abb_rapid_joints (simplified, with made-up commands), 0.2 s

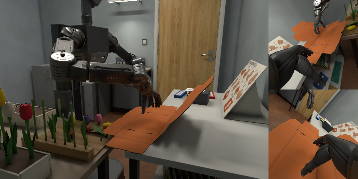R joints 50 58 -61 93 100 -57 -53, 504 -231 120, 1 5 -100, 29 95 5, 81, tips 12 -11 103, 18 86 105, 3 90 105, -11 90 102, -24 88 86. L joints 27 56 -56 135 35 -49 33, 385 77 137, 6 -24 -97, -74 64 -20, 81, tips 13 10 103, 18 -88 105, 4 -89 106, -10 -90 102, -23 -88 86. Torso joints 729. Base. Camera 723 -1075 413, -32 92 -23, 95 33 0
T_ROB_R: MoveAbsJ [49.7,57.9,-60.9,92.6,100.4,-57.4,-53.2], v10, fine, tool0;
T_ROB_R: g_MoveTo 80.6;
T_ROB_R: Set_thumb [12.3,-10.8,103.1];
T_ROB_R: Set_index [17.6,85.8,105.3];
T_ROB_R: Set_middle [3.2,89.8,105.0];
T_ROB_R: Set_ring [-10.6,90.1,102.1];
T_ROB_R: Set_little [-24.0,87.8,85.8];
T_ROB_L: MoveAbsJ [27.4,55.6,-56.1,134.8,35.4,-49.1,33.2], v10, fine, tool0;
T_ROB_L: g_MoveTo 80.6;
T_ROB_L: Set_thumb [12.6,10.5,103.3];
T_ROB_L: Set_index [18.0,-88.1,104.6];
T_ROB_L: Set_middle [3.6,-89.3,105.8];
T_ROB_L: Set_ring [-10.5,-90.3,102.1];
T_ROB_L: Set_little [-23.2,-87.7,85.8];
Set_torso [728.5];
Set_base [0.0,0.0,0.0];

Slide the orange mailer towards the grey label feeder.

T_ROB_R: MoveAbsJ [50.5,55.7,-59.6,80.9,105.0,-64.9,-68.0], v300, fine, tool0;
T_ROB_R: Set_thumb [13.1,-11.2,103.2];
T_ROB_R: Set_index [17.7,88.8,104.5];
T_ROB_R: Set_middle [3.3,89.1,105.7];
T_ROB_R: Set_ring [-10.5,90.3,101.7];
T_ROB_R: Set_little [-23.9,87.9,85.8];
T_ROB_L: Set_thumb [12.6,10.4,103.3];
T_ROB_L: Set_index [18.0,-89.5,104.5];
T_ROB_L: Set_middle [3.6,-89.5,105.7];
T_ROB_L: Set_ring [-10.5,-90.1,102.1];
T_ROB_L: Set_little [-23.7,-87.9,85.7];
Set_base [0.1,0.0,0.0];
